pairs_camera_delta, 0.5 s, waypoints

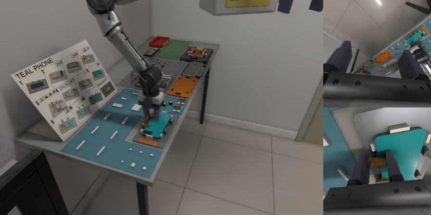R -43 27 980, 0 83 56, 94 20 -29, 35. L 384 -278 626, 0 83 56, -97 13 -20, 94. Base. Camera 1413, 0 -83 -56

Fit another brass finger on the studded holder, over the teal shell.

R: position x=+0 y=-3 z=-2 grip=+15 | base forward=+0 left=+0 turn_left=+0.0
